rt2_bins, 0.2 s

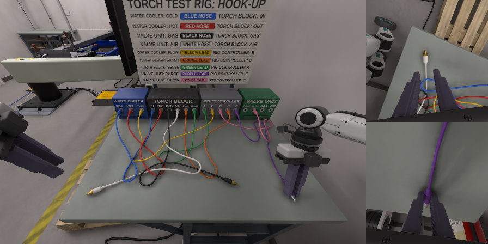R 348 -364 16, -43 1 -91, 0 -100 -1, 14. L 337 329 179, 10 -17 -98, 84 54 0, 27. Base. Head 1 41. Camera 155 1 489, 76 1 -65, 1 -100 0

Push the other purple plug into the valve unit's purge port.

0 128 128 128 128 128 128 254 128 128 128 128 128 128 202 128 128 128 128 128
